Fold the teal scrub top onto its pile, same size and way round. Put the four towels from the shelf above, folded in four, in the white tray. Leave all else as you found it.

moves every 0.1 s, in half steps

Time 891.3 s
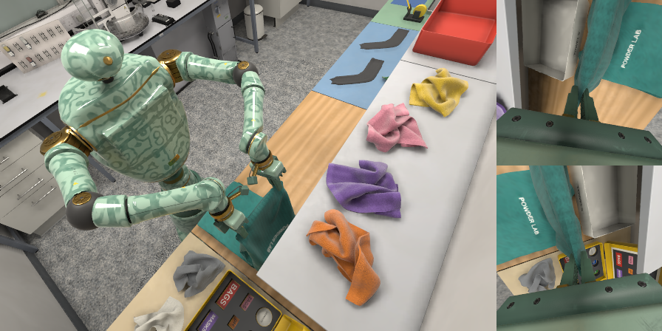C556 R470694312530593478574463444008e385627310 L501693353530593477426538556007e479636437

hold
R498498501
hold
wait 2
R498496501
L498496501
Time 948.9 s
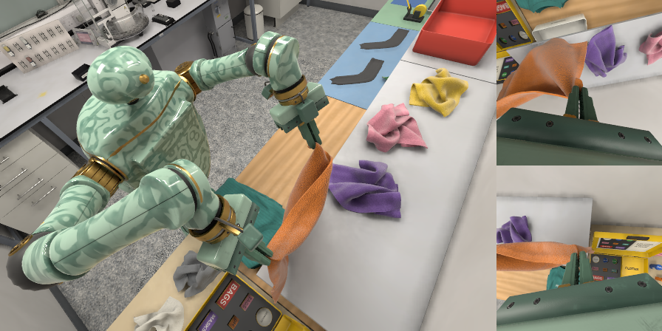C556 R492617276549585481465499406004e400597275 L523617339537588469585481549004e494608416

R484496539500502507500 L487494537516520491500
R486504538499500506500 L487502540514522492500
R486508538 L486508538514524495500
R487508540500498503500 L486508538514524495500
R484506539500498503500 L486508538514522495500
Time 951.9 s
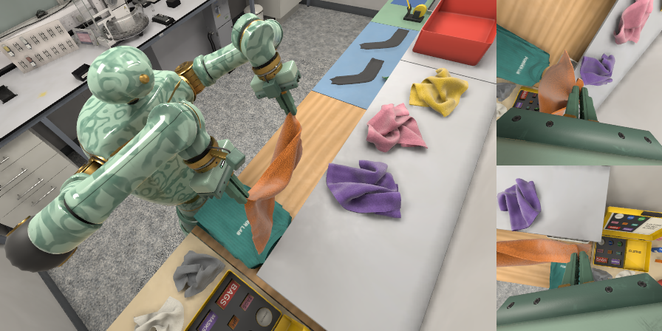C556 R481622308539590480469493405004e402592280 L513622371539590480587457475004e500609444

hold
hold
hold
hold
hold
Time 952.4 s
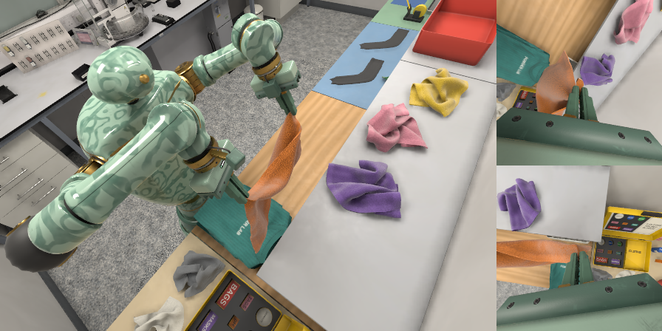C556 R481622308539590480469493405004e402592280 L513622371539590480587457475004e500609444

hold
hold
hold
hold
hold
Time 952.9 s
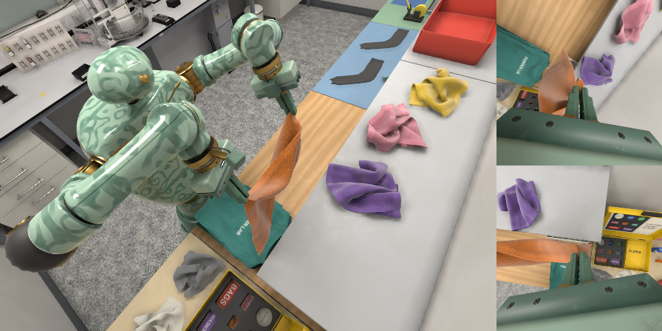C556 R481622308539590480469493405004e402592280 L513622371539590480587457475004e500609444

hold
hold
hold
hold
hold
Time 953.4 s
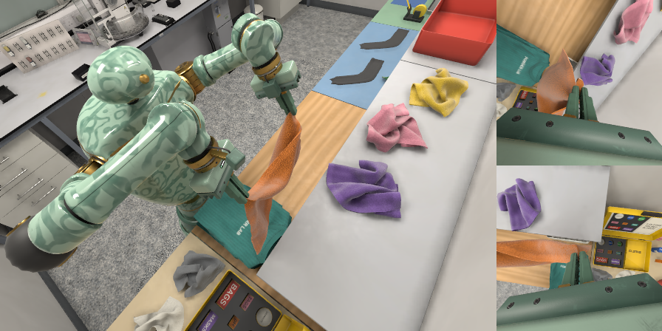C556 R481622308539590480469493405004e402592280 L513622371539590480587457475004e500609444

hold
hold
hold
hold
hold
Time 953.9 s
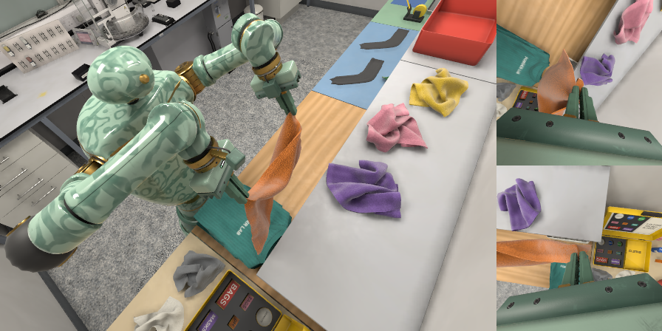C556 R481622308539590480469493405004e402592280 L513622371539590480587457475004e500609444

hold
hold
hold
hold
hold
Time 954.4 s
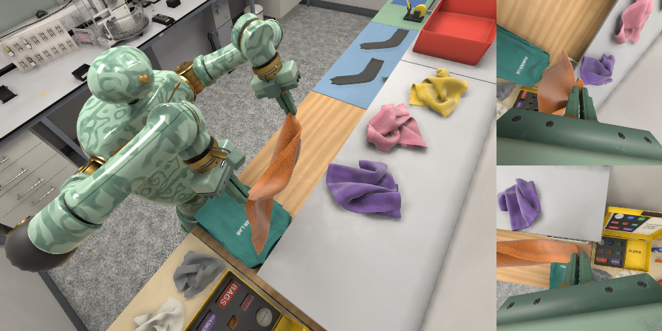C556 R481622308539590480469493405004e402592280 L513622371539590480587457475004e500609444

hold
hold
hold
hold
hold
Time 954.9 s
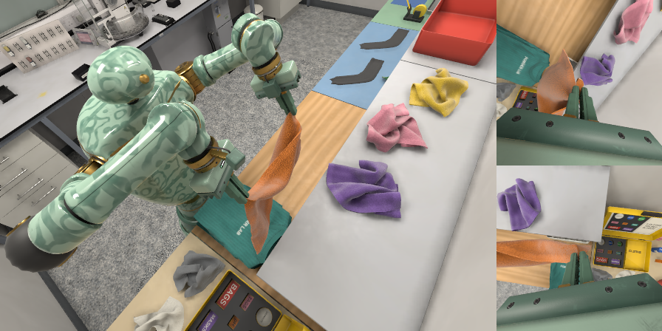C556 R481622308539590480469493405004e402592280 L513622371539590480587457475004e500609444

hold
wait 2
B500503500
B499508499
B498513498
R502498506498500501500 B497517497
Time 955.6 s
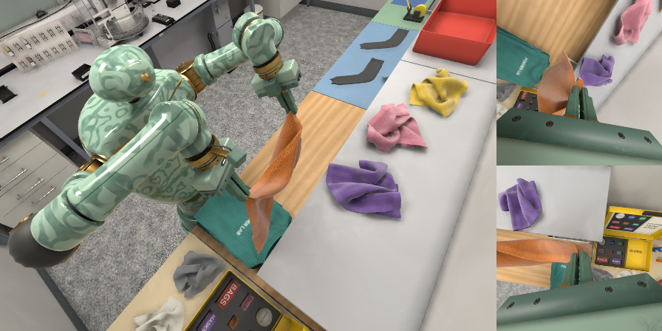C556 R481622310539590480469493405004e402592283 L514622373539590480587457475004e501609446

B496521496
R498498501 B496526496
B495530495
B495534495
B494538494
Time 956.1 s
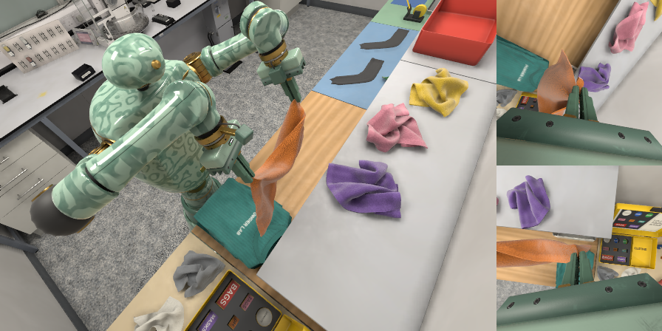C556 R485622323539590479467493406004e405592296 L518622385539590480586457474004e506609458

B494542494
B493545493
B493547492
B492549492
B492552492
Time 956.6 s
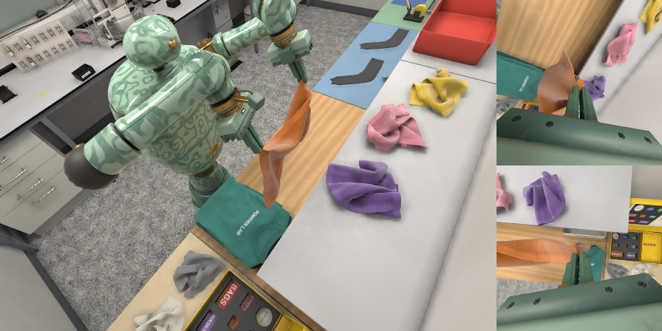C556 R490622341538590478465492407004e410592319 L524622402538590479586457471004e515609478

B492554492
B492555491
L501500502 B491555491
B491555491
B491556491
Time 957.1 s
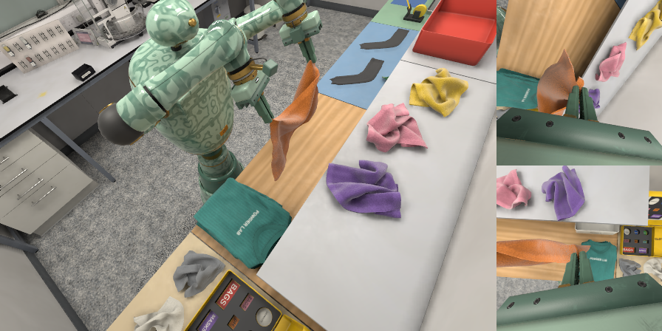C556 R498622366537590477462492408004e417592346 L534622426537590477585457469004e527609502

B492556491
B492555492
B492553492
B492551492
B492549492
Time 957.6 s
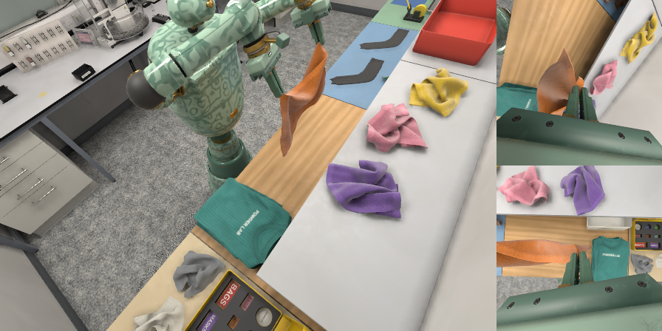C556 R507622392537590476459492409004e425591373 L546622451536590476584457466004e540609525

B493547492
B493545493
B494542494
B494538494
B495534494
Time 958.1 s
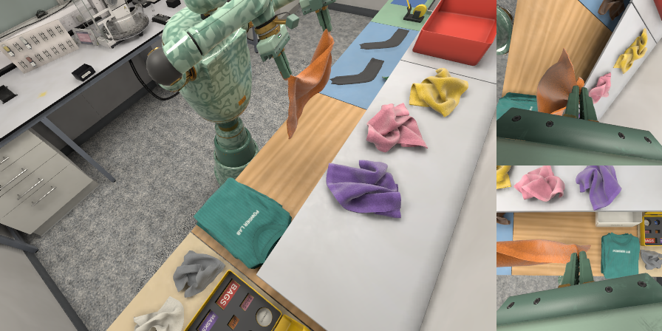C556 R515622412536590475457492410004e432591394 L555622469536590475583457464004e551609543

B495530495
B496526496
B496521497
B497517498
B498512498
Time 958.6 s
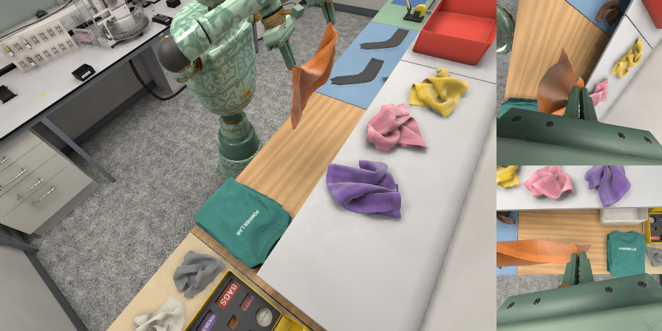C556 R519622423536590474456492411004e436591406 L560622480535590475582457463004e557609553

B499507498
hold
hold
hold
hold
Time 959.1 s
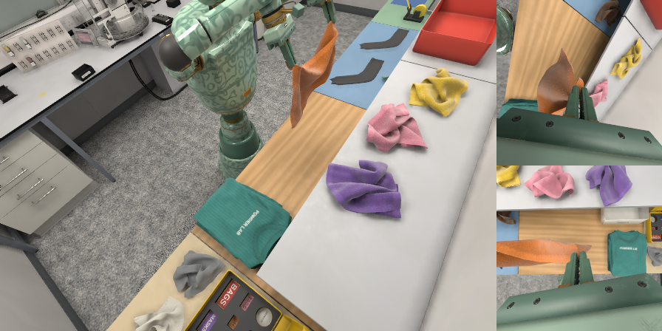C556 R519622423536590474455492411004e437591408 L560622480535590475582457462004e558609555

hold
hold
hold
hold
hold
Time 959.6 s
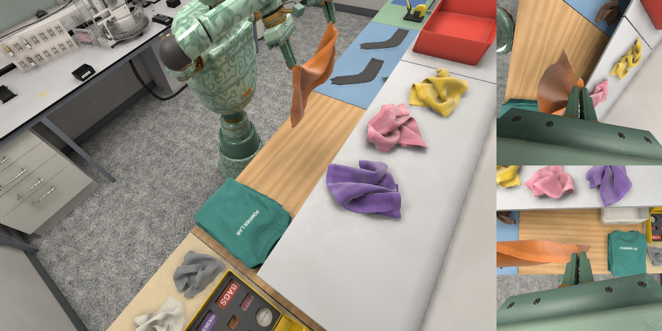C556 R519622423536590474455492411004e437591408 L560622480535590475582457462004e558609555

hold
hold
hold
hold
hold
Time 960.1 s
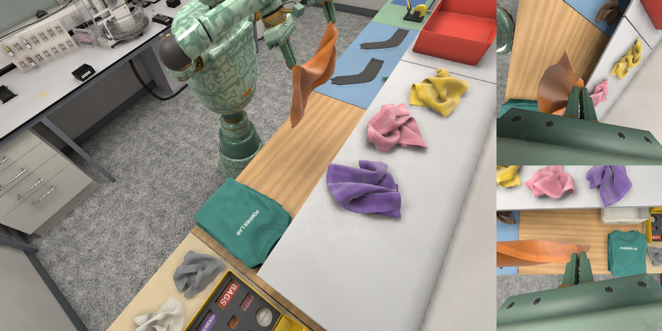C556 R519622423536590474455492411004e437591408 L560622480535590475582457462004e558609555

hold
hold
hold
hold
hold
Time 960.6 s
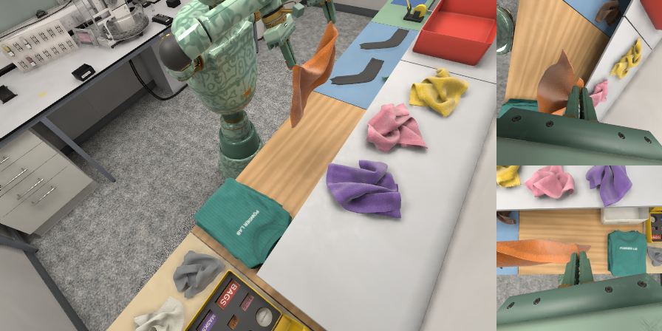C556 R519622423536590474455492411004e437591408 L560622480535590475582457462004e558609555

hold
hold
hold
hold
hold
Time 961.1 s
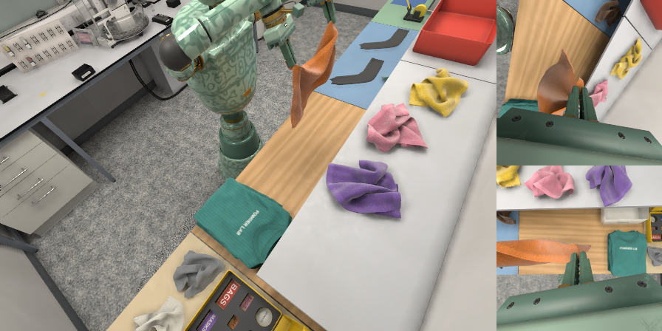C556 R519622423536590474455492411004e437591408 L560622480535590475582457462004e558609555

hold
hold
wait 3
R496518495 L505518504501500502500
R494538489501502502500 L510538507500498503500
R496548485502502503500 L515548506501498504500
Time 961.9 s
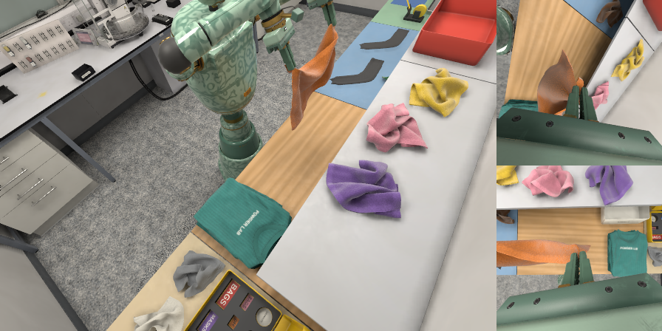C556 R519626422535590475455492411004e436594406 L561626481535590475583458463004e559612556

R496546485504502505500 L515546506501496504500
R495546486 L513546508501496504500
R493546488502502503500 L512546509501498504500
R493546488502502503500 L513546508501498504500
R495546486502502503500 L513546508501496504500
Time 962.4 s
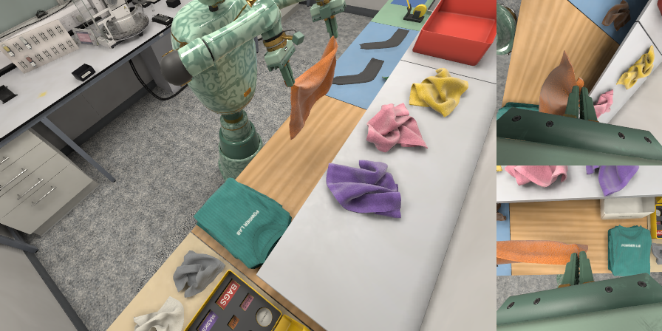C556 R518638419532592476454493411004e436600402 L565638483532592476585461465004e562621558

R496546485502502503500 L513546508
R495542486 L513542508502498503500
R495526494 L508526504
L502510503
hold
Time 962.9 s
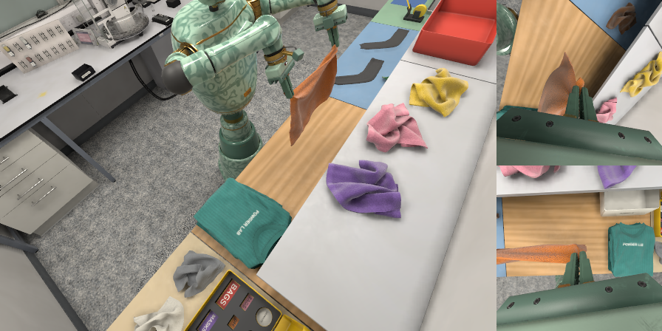C556 R517647416530593477454494412004e435605399 L568647484530593478587464466004e564628560

hold
hold
hold
hold
L498498501
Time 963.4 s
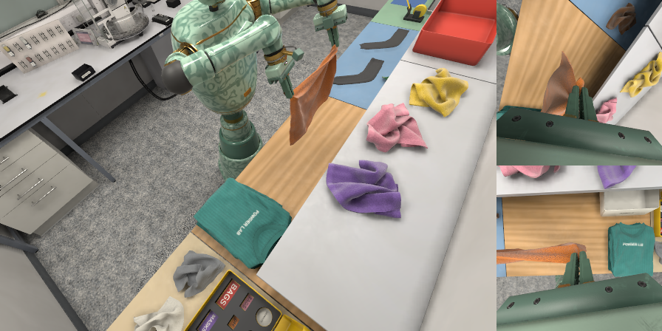C556 R517647416530593477454493412004e435604399 L568647484530593478587464466004e564628560

hold
hold
hold
hold
hold
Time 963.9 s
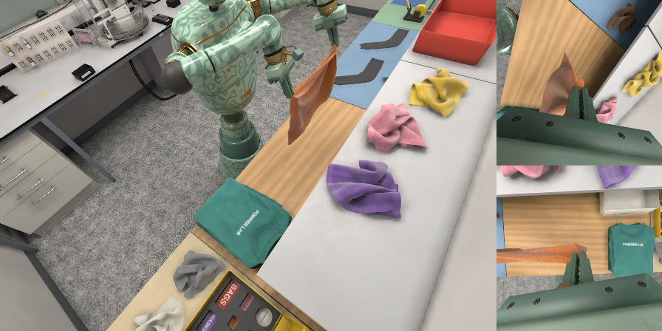C556 R517647416530593477454493412004e435604399 L568647484530593478587464466004e564628560

hold
hold
hold
hold
hold
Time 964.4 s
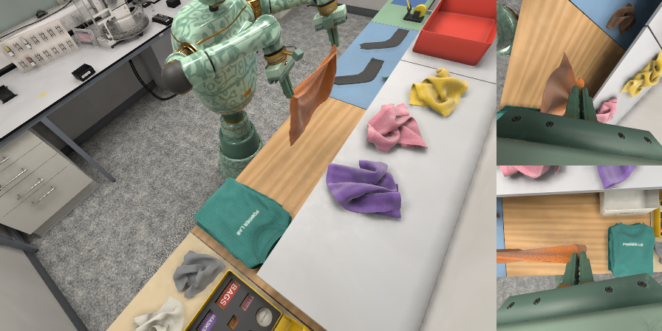C556 R517647416530593477454493412004e435604399 L568647484530593478587464466004e564628560

hold
hold
hold
hold
hold
